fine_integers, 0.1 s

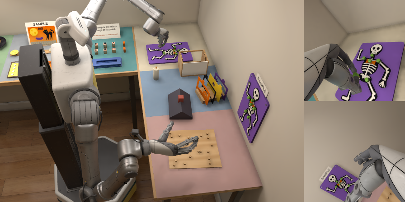R 434 -403 295, 84 54 3, 54 -84 0, 104, tips 9 -10 133, 25 112 135, 7 113 135, -11 113 131. L 589 406 95, 4 4 -100, -73 -68 -6, 2, tips 17 -36 122, 19 -62 125, 7 -47 71, -10 -45 64. Base. Camera 148 -1020 1233, 16 64 -75, 97 -25 0
43407,-40347,29499,-18710,-5500,-19200,10370,876,-995,13308,2490,11225,13492,653,11269,13534,-1139,11309,13134,58862,40550,9485,-28243,12346,-355,228,1726,-3609,12249,1927,-6176,12457,716,-4737,7138,-1045,-4464,6375,0,0,0

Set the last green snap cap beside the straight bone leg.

43410,-40339,29500,-18698,-5495,-19214,10370,877,-993,13308,2491,11222,13493,655,11266,13535,-1140,11305,13136,60058,44020,6182,-28202,12315,-441,15,1821,-4065,12130,1994,-5709,12270,713,-4739,7129,-1043,-4467,6366,-3,-3,2
